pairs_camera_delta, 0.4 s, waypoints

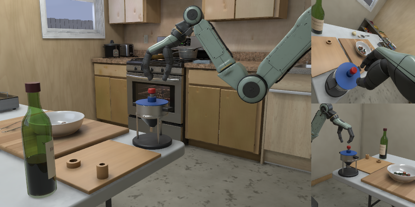R 7 -106 1146, -5 97 23, -99 -7 10, 36, tips 20 28 148, 28 84 150, 5 84 150, -16 84 145. Camera 403, -1 -98 -21

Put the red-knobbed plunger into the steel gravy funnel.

position x=+53 y=-17 z=+55 rotation rx=-0.2 ry=+0.1 rz=-0.2 grip=+1 thumb thumb_x=+0 thumb_y=-1 thumb_z=+0 index index_x=+0 index_y=+0 index_z=+0 middle middle_x=+0 middle_y=+0 middle_z=+0 ring ring_x=+0 ring_y=-1 ring_z=+0
